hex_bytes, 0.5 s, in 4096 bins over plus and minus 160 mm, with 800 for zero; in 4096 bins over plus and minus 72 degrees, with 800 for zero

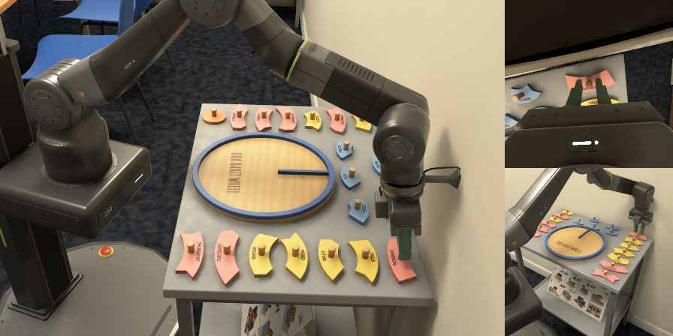R 275 643 666, 19 98 -4, -15 -1 -99, 25. Camera 681, 1 59 81, 100 -2 0

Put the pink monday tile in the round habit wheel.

7E780087A800800800EDD
